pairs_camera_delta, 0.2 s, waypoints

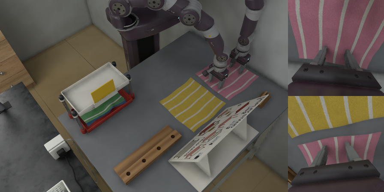R 396 -72 1403, 8 60 80, -62 -60 51, 57. L 530 -159 1458, 8 60 80, -63 -59 51, 56. Base. Camera 1122, -8 -60 -80

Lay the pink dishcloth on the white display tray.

R: position x=+0 y=+0 z=+0 rotation rx=+0.0 ry=+0.1 rz=-0.1 | L: position x=+0 y=+0 z=+1 rotation rx=+0.0 ry=+0.0 rz=+0.0 | base forward=+0 left=+0 turn_left=+0.0
